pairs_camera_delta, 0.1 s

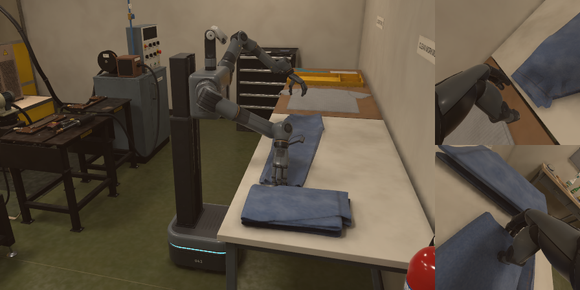R 285 151 1619, 4 92 39, -25 39 -89, 43, tips 16 17 123, 26 75 124, 6 78 124, -15 76 122. L 533 -345 2492, 2 93 37, -91 -14 40, 62, tips 16 -7 124, 27 -86 125, 6 -86 124, -16 -86 121. Base. Camera 1590, -2 -93 -37

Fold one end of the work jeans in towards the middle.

R: position x=+0 y=+4 z=+2 rotation rx=-0.4 ry=-0.1 rz=+0.3 grip=-15 thumb thumb_x=+1 thumb_y=+11 thumb_z=-2 index index_x=+0 index_y=-5 index_z=-1 middle middle_x=+0 middle_y=-5 middle_z=-1 ring ring_x=+0 ring_y=-5 ring_z=-1 | L: position x=+0 y=+0 z=-1 rotation rx=+0.1 ry=+0.0 rz=+0.0 grip=+1 thumb thumb_x=+0 thumb_y=+0 thumb_z=+0 index index_x=+0 index_y=+0 index_z=+0 middle middle_x=+0 middle_y=+0 middle_z=+0 ring ring_x=+0 ring_y=+0 ring_z=+0
